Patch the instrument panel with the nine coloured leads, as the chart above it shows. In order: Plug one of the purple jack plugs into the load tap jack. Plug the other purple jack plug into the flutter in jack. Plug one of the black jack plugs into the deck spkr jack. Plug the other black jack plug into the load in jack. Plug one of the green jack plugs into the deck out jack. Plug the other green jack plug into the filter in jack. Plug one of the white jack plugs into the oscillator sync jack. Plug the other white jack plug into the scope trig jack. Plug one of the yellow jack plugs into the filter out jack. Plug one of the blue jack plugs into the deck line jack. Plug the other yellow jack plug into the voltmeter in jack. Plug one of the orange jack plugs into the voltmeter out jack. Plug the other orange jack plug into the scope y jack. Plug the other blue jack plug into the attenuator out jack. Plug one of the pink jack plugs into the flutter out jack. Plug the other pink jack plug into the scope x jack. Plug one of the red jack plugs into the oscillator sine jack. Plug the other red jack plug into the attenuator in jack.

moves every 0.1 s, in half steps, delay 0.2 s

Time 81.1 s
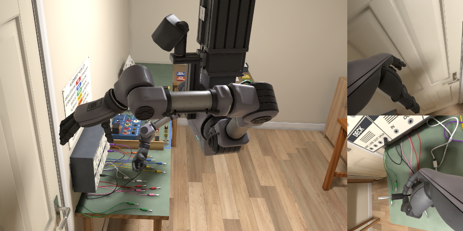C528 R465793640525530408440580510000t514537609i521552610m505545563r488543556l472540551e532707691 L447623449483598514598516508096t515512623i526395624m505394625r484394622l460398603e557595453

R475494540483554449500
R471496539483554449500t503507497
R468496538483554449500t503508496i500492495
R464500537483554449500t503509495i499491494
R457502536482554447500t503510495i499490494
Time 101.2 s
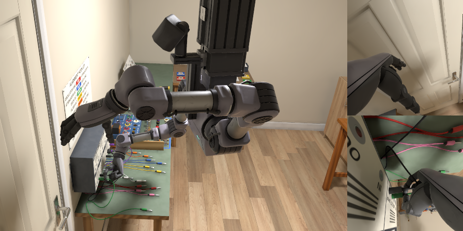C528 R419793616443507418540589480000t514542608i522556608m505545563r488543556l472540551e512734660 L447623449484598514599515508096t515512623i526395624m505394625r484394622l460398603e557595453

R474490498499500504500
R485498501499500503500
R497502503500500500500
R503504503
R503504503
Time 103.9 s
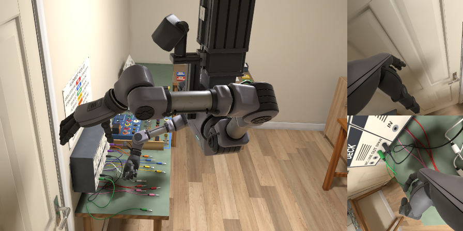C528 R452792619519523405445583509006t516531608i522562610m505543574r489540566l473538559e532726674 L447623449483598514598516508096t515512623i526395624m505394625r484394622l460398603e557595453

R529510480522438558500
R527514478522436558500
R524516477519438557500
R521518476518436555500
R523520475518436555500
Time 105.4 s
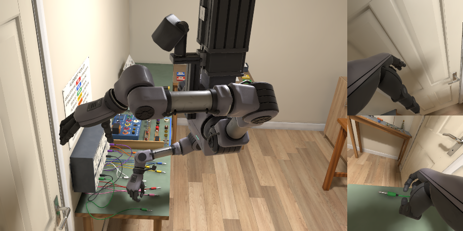C528 R467817603519598492457500410006t516531608i522562610m505543574r489540566l473538559e541742638 L447623449483598514598516508096t515512623i526395624m505394625r484394622l460398603e557595453

hold
hold
hold
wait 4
R503514491
R506528481
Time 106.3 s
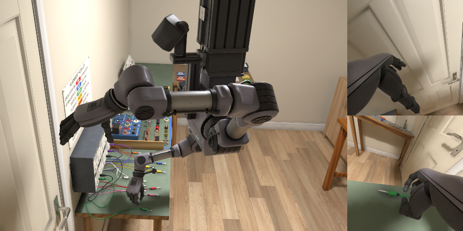C528 R467819602518598492457500410006t516531608i522562610m505543574r489540566l473538559e540742637 L447623449483598514598516508096t515512623i526395624m505394625r484394622l460398603e557595453

R507538477
R505538484502500499500
R502534489
R503528495
hold
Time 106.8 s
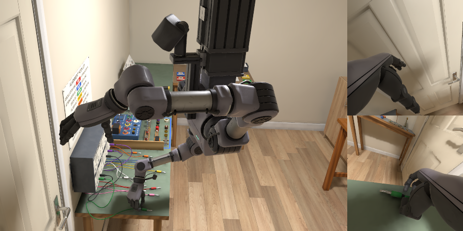C528 R468827598518598492457501410006t516531608i522562610m505543574r489540566l473538559e538744631 L447623449483598514598516508096t515512623i526395624m505394625r484394622l460398603e557595453

R500504500
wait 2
R500502500500502500500t500502500i500497500
Rt500504500i500495500
R500502500500504500500
Ri500495501
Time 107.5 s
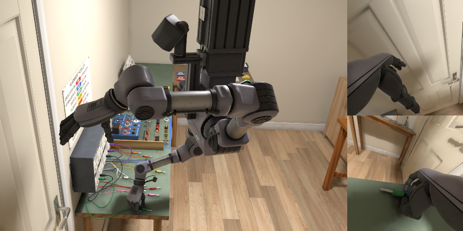C528 R468829598518598492457501410004t516532608i522560609m505543574r489540566l473538559e538744630 L447623449483598514598516508096t515512623i526395624m505394625r484394622l460398603e557595453

R502502499500504500500t499502501i499496501
Rt500502501i500495500
R503502501500502500500t500500501i500499500
R503498503500504500500t501502499i500497498m500500499r500500499l500500499
R503480503499504498500t501507496i500493495m500500497r500500497l500500497
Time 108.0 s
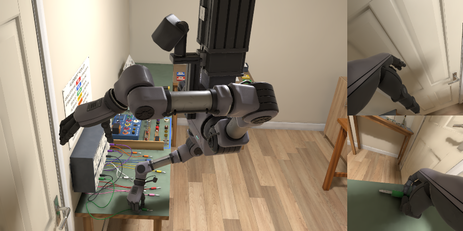C528 R468829598518598492454501411000t516536608i521554610m505543574r489540566l473538559e539744630 L447623449483598514598516508096t515512623i526395624m505394625r484394622l460398603e557595453

R504458505498508494500t501509495i499491494
R501446508495520485500t500506498i499494497m500500497r500500497
R501446510489534474500t501504499i500495498m500500497r500500497l500500498
R499450515486546465500t501505498m500500497l500500498
R498450520484554459500t502507497i500493496m500500497r500500497l500500498
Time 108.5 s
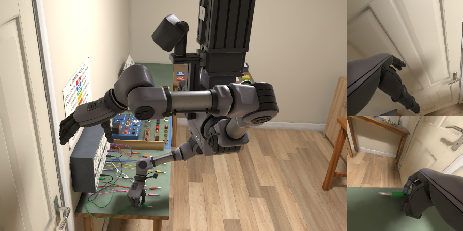C528 R469820599524596487444503417000t515537607i521553609m505544571r489540563l473538557e543742635 L447623449483598514598516508096t515512623i526395624m505394625r484394622l460398603e557595453

R497454522483558455500t502508496i500491495m500500497l500500498
R495458523480558454500t502509496m500500497r500501497l500501498
R494462525480560452500t502511495i499490494m500500497r500501497l500501498
R492466528481558449500i499489493m500500497l500501498
R491470528481558449500m500501498r500501498
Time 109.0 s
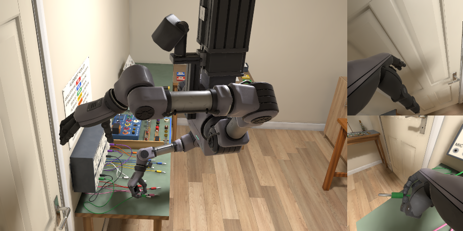C528 R469807603544578456415521451000t515537608i521552609m505544566r488541558l473538553e543737651 L447623449483598514598516508096t515512623i526395624m505394625r484394622l460398603e557595453

R489472529481558449500t503511495l500501499
R489474529479556450500t503510495i499491494m500501499r500501499l500501499
R489478529479554450500t503511495i499490493
R487480530480554448500t503509496i499491495r500501500
R485482530480554448500t503506498i500494497
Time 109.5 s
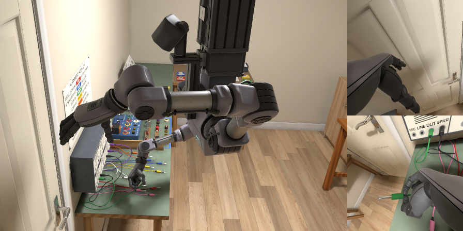C528 R466798609541546421418556490000t514537607i521551609m505545563r488542556l472540551e541730666 L447623449483598514598516508096t515512623i526395624m505394625r484394622l460398603e557595453

R481484532480554448500t503505498i500495497
R480486530480552448500t502505498
R477488527480550446500
R475492527480550446500
R472494529480550446500t502506498i499494497
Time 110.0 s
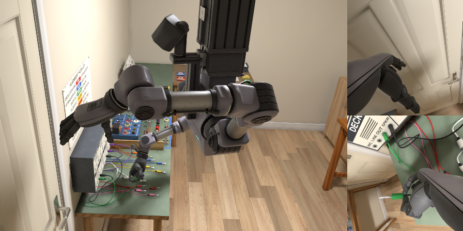C528 R460793616512517402454588509000t514537608i521552610m505545563r488543556l472540551e538723676 L447623449483598514598516508096t515512623i526395624m505394625r484394622l460398603e557595453

R469494527479550444500t502507497i499493496
R467496526479548444500t503509496i500492495
R462500525478548442500t503510496i499490494
R457502523479546444500t503511495i499489493
R452506520482544445500t503512494
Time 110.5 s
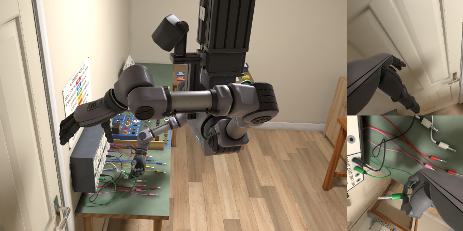C528 R451791624471502404507600500000t514537608i521552610m505545563r488543556l472540551e533720680 L447623449483598514598516508096t515512623i526395624m505394625r484394622l460398603e557595453

R445510518484538453500i499489492
R441514513485528463500
R442516509493516479500
R446516508497506491500
R468512505499502498500
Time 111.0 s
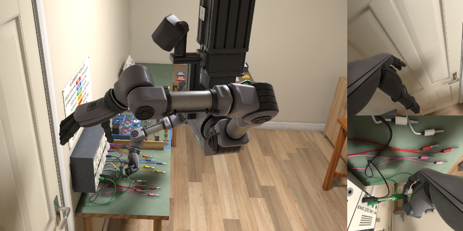C528 R436793629443507418543587477000t513538608i521551609m505545563r488543556l472540551e523725675 L447623449483598514598516508096t515512623i526395624m505394625r484394622l460398603e557595453

Rt503510495i499490494
Rt503506497i499493496
R500500500t503505498i500495497
hold
hold
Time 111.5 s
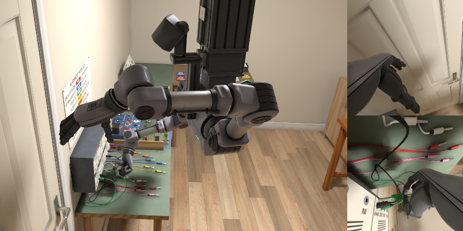C528 R430795630442507419544586476000t513537608i521551610m505545563r488543556l472540551e519727672 L447623449483598514598516508096t515512623i526395624m505394625r484394622l460398603e557595453

hold
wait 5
R499500498
hold
hold
hold
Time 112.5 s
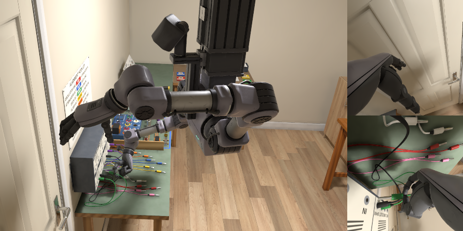C528 R430795629442507419544586476000t514537608i521552610m505545563r488543556l472540551e519727672 L447623449483598514598516508096t515512623i526395624m505394625r484394622l460398603e557595453

R491498497501510502500
R479498494501518502500
R479500494501516502500
R483500499
R486500503
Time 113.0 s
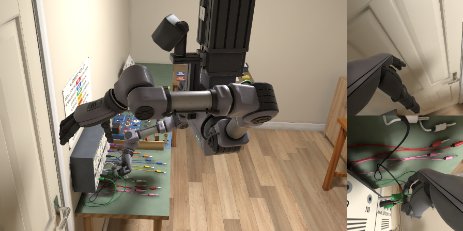C528 R427795629435507424542587473000t514537608i521552610m505545563r488543556l472540551e520728671 L447623449483598514598516508096t515512623i526395624m505394625r484394622l460398603e557595453

R488500502
R489500499
R492500501
R498500511500496500500
R503498522500492500500
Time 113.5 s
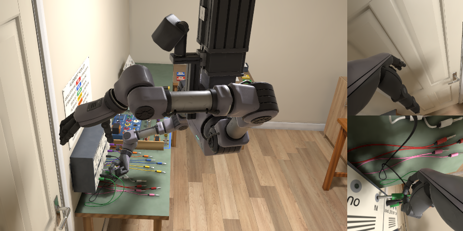C528 R423795629434507425541587472000t514537608i521552610m505545563r488543556l472540551e518729669 L447623449483598514598516508096t515512623i526395624m505394625r484394622l460398603e557595453

R500496532500490500500
R496494531502488499500
R490494527503490501500t503506497i500493496
R485494524501492502500t503507497i499492495
R487496513501494502500t503508496i499490494
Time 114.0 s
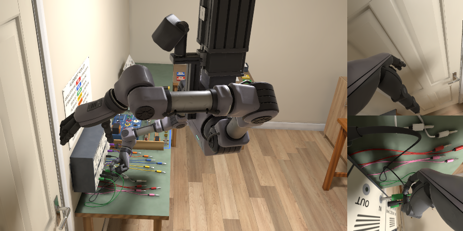C528 R424795635440508420543587476000t514538608i521553610m505545563r488543556l472540551e514726672 L447623449483598514598516508096t515512623i526395624m505394625r484394622l460398603e557595453

R491496503t503509496i499489493
Rt503510495i499488492
Rt503512495i499487492
R496498501
R491496499
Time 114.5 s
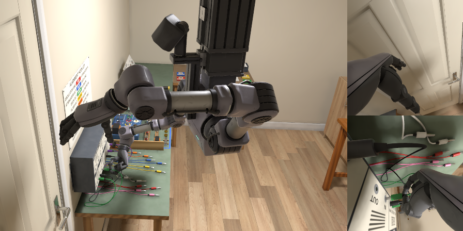C528 R423794637443507418543587478000t515538608i521553610m505545563r488543556l472540551e511726672 L447623449483598514598516508096t515512623i526395624m505394625r484394622l460398603e557595453

R485494499501500502500
R476492498
R468488498501500504500
R461486496500500506500
R461484496
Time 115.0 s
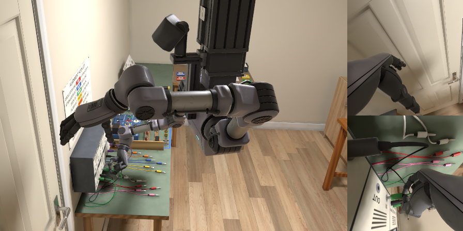C528 R421794637443508418544587478000t515539608i521554611m505545563r488543556l472540551e509726671 L447623449483598514598516508096t515512623i526395624m505394625r484394622l460398603e557595453

R463484496
R462482494502500506500
R463482496
R467484496
R476492498499500504500
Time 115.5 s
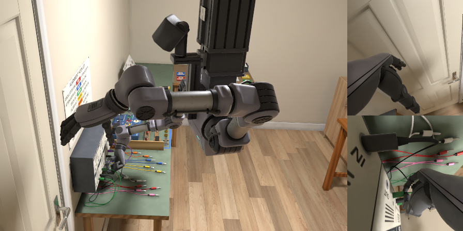C528 R418793637443507418542588478000t515543605i522556611m505545563r488543556l472540551e506727670 L447623449484598514599515508096t515512623i526395624m505394625r484394622l460398603e557595453

R488498502498502501500
R499502503
R507504502502500499500
R507504502
Rt502506497i499487491
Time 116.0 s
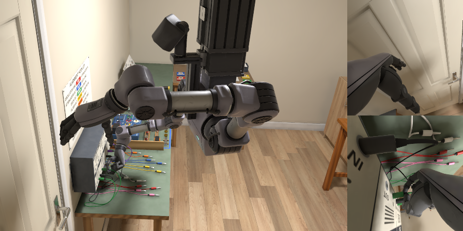C528 R418794637442507419543587477000t514542606i521555612m505545563r488543556l472540551e508727670 L447623449483598514598516508096t515512623i526395624m505394625r484394622l460398603e557595453

Rt501503499i499490494
Rt502505498i499489493
Rt502506498
R504500501t502503499i500494494m500500502r500499502l500500502
Rt501497501i500502497m500499506r500499505l501498505
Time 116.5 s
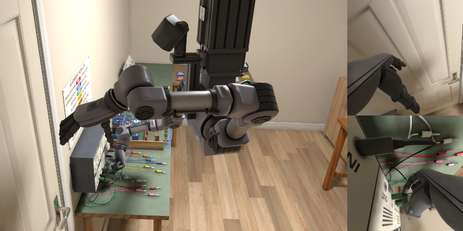C528 R419794637442508419543588478000t515539607i521553612m505545563r488543556l472540551e508727670 L447623449483598514598516508096t515512623i526395624m505394625r484394622l460398603e557595453

R508500504t501493502i501507498m500497509r500498509l500498505
R510500509t500492501i501508498m500499508r500498507l500499505
R509498520i501507500m500500506r500499505l500499504
R516496528t500497500i500503500m500501503
R539490529501498502500r500500501
R563486525503492509500i500499500l500500501
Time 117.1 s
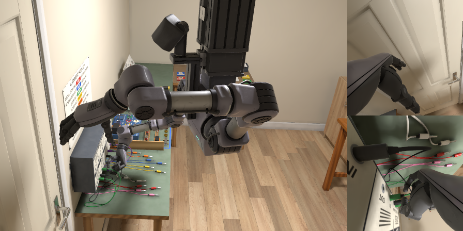C528 R421794640442508419543588478006t515531608i522562609m505543573r489540565l473538558e510725673 L447623449483598514598516508096t515512623i526395624m505394625r484394622l460398603e557595453

R571486523509476527500t500501500
R560490520515462544500
R550494517519450555500
R547498516520444559500
R543500515520442561500
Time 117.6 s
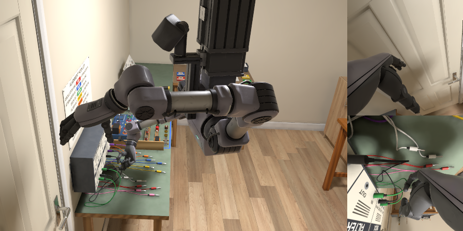C528 R436791646459503409524597492006t516531608i522562609m505543574r489540566l473537560e519716684 L447623449483598514598516508096t515512623i526395624m505394625r484394622l460398603e557595453

R541500516519440563500
R539502514519440561500
R536502513518440559500
R534504512518438559500
R534504512516438560500
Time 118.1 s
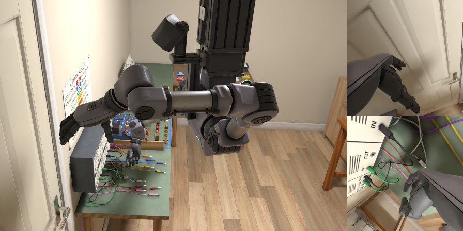C528 R449791650508511401468594508006t516531608i522561609m505543574r489540566l473537560e520713686 L447623449483598514598516508096t515512623i526395624m505394625r484394622l460398603e557595453

R533504510513438559500
R533506510513436559500
R532506508513436557500
R534508507513434557500
R535510509512432555500
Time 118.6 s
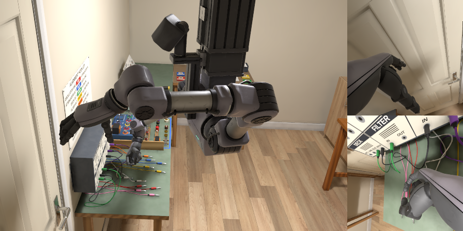C528 R460793653547539421425564487006t516531608i522561609m505543574r489540566l473537560e521711688 L447623449483598514598516508096t515512623i526395624m505394625r484394622l460398603e557595453

R532512508510434554500
R534514507510432554500
R534516506508432554500
R534520506507432552500
R534526506506432551500
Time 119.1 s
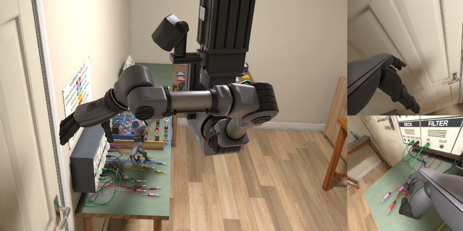C528 R469798657556573460423527442006t516531608i522561609m505543574r489540566l473537560e525708690 L447623449483598514598516508096t515512623i526395624m505394625r484394622l460398603e557595453

R532536502505430551500
R525546500504430549500
R508564497504440543500
R482578496503452533500
R439568495502472518500
